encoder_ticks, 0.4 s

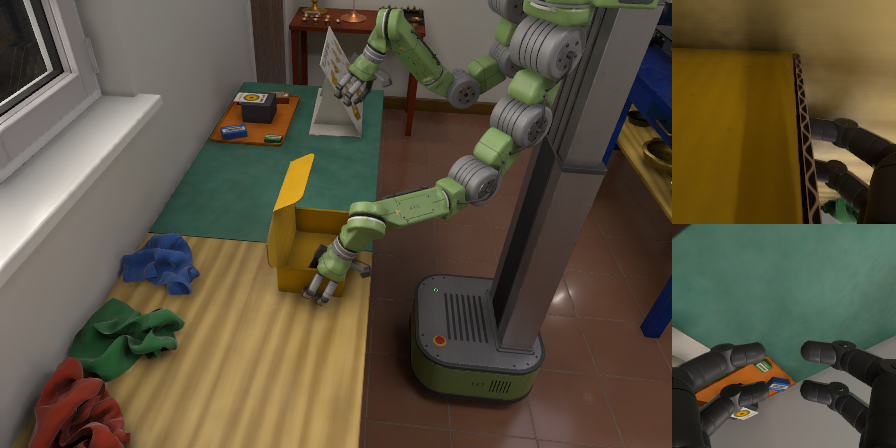R joints -18 -11 58 90 50 -145 10, 524 -84 245, 44 1 -90, 43 88 22, 26, tips 18 -21 131, 18 21 131, -18 21 131, -18 -21 130. L joints 38 7 22 67 44 -88 -103, 550 470 13, 48 0 -88, 0 100 0, 26, tips 19 21 130, 18 -21 130, -18 -21 130, -18 21 130. Torso joints 744. Base. Camera 420 1299 877, 7 -78 -62, -99 -11 2
1840,1917,2709,3071,2614,402,2161,26,18,-21,131,18,21,131,-18,21,131,-18,-21,130,2479,2127,2304,2816,2545,1042,873,26,19,21,130,18,-21,130,-18,-21,130,-18,21,130,744,0,0,2048

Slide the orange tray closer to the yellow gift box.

1840,1917,2708,3072,2614,402,2161,26,18,-22,131,18,21,131,-18,21,131,-18,-21,131,2464,2129,2390,2828,2579,857,1002,26,19,20,130,18,-20,130,-18,-21,130,-18,21,130,744,0,0,2048
